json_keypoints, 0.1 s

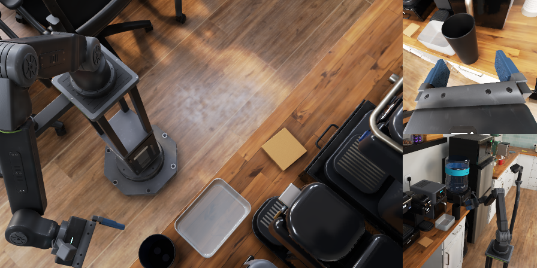R 418 -282 129, 81 44 -39, 48 -88 -1, 94. Camera 585 -171 966, -23 25 -94, 74 67 0
{"arm": {"points": [321.5, -334.8, 176.0, 391.0, -231.7, 129.2, 445.3, -331.9, 128.1]}}

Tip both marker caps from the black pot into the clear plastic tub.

{"arm": {"points": [337.9, -351.7, 158.6, 391.0, -237.4, 116.6, 461.2, -327.2, 115.7]}}
